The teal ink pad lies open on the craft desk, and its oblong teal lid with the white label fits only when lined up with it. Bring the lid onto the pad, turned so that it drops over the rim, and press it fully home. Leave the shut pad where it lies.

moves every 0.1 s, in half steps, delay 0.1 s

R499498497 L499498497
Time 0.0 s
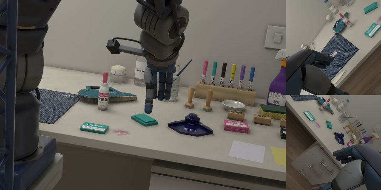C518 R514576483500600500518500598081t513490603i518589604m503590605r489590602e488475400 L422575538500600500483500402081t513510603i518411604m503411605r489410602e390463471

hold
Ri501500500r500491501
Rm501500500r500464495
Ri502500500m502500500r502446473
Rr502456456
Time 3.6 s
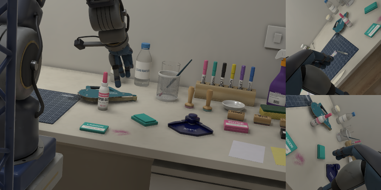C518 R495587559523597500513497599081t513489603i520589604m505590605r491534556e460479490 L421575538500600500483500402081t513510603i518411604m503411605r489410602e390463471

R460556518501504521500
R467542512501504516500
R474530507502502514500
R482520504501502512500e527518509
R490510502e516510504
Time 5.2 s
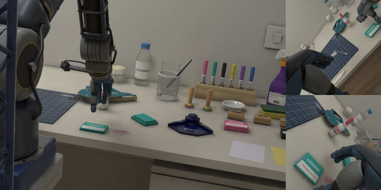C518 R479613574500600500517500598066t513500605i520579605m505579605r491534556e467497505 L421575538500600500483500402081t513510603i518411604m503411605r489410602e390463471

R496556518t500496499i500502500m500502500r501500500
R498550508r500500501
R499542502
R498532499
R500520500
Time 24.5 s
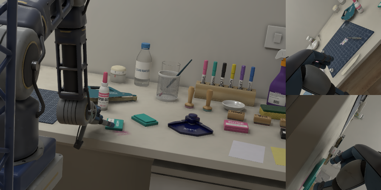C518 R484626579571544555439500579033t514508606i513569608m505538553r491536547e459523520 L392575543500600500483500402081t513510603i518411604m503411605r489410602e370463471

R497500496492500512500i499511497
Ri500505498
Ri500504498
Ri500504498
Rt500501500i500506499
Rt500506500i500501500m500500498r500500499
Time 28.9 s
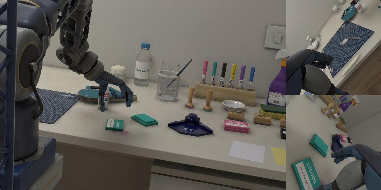C518 R491616588521597494591482538066t512501605i520582605m505578605r491534556e465521518 L392575543500600500483500402081t513510603i518411604m503411605r489410602e370463471

R505506503511544523500t500506500i500499501m500497500r500500499
R505506503511536519500t500501500i500499500m500499500r500500499
R504504502507524513500t500498500i500497500m500501500r501500500
Rr500500501
R501498498
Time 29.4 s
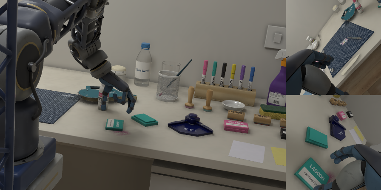C518 R492618590500600500600500501063t512502605i520578606m505577605r492534555e470527519 L392575543500600500483500402081t513510603i518411604m503411605r489410602e370463471

R501498498500500500500
R501498498
hold
R501502498
R501514498
R502528496
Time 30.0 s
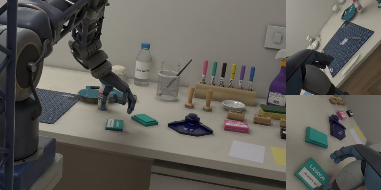C518 R492619589500600500600500501065t512501605i520578606m505578605r491534556e470528519 L392575543500600500483500402081t513510603i518411604m503411605r489410602e370463471

R501538498
R501540498
R499534497
R499524497
R499514497
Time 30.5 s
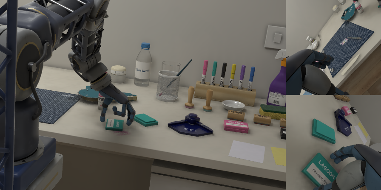C518 R492628589500600499600500501065t512501605i520578606m505578605r491534556e470535520 L392575543500600500483500402081t513510603i518411604m503411605r489410602e370463471

R500506500
Rt500499500i500501500
Rt501504500i500499500m501498500r500500499
Rt501509500i500496500m501496500r500500497
Rt501512500i500495500m501495500
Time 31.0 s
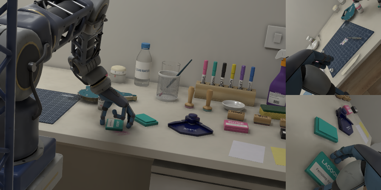C518 R492630589501600500600499501065t512500605i520578606m505577605r491534556e470536521 L392575543500600500483500402081t513510603i518411604m503411605r489410602e370463471

Rt501512500i500495500m500493500
R500504496t501511500i500494500m500493500r500500498
Rt501511500i500494500m500493500r500500498
Rt501511500i499493500m500494500r500500498
R500498496500498500500t500511499m500494499r500500498
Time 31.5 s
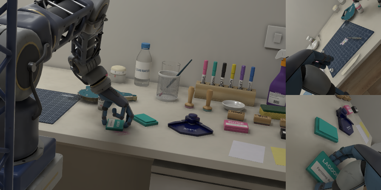C518 R492630590500600500600500501050t513508605i520572606m505570605r491534552e470536521 L392575543500600500483500402081t513510603i518411604m503411605r489410602e370463471

R501488498500492500500m500494499r500500498
R511466505500480500500t500511499i500495500m500493499r500500498
R526442515500466500500r500501498
R542436528500456500500
R555448537500454500500
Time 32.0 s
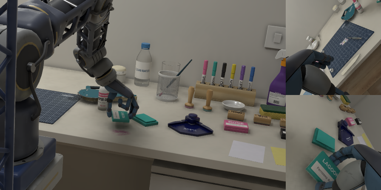C518 R496622592500600500598500520048t513509605i520570606m505569605r491535549e473529518 L392575543500600500483500402081t513510603i518411604m503411605r489410602e370463471

R565466544500454500500r500501499
R570482548500454500500
R563492540502460501500
R545496527503472499500
R524498514501484498500
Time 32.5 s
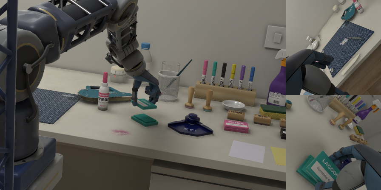C518 R513616604500600500582500557048t513509605i520570606m505569605r491536548e485532514 L392575543500600500483500402081t513510603i518411604m503411605r489410602e370463471

hold
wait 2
R501498498
hold
R498500499
R496506498500498500500
